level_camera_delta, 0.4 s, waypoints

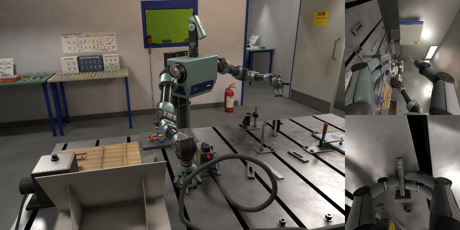R 42 707 970, 2 99 16, -99 0 11, 9, tips 0 -15 130, 12 11 130, -12 12 131. L 639 405 1521, -24 4 -97, -8 -100 -2, 51, tips 0 35 145, 12 -33 147, -12 -33 146. Base. Camera 707, -1 34 94, 100 4 0

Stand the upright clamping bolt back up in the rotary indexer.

R501502501500500500491t500505497i500498498m500495497 L500500500500500500501t500500500i500500500m500500500 B500500500
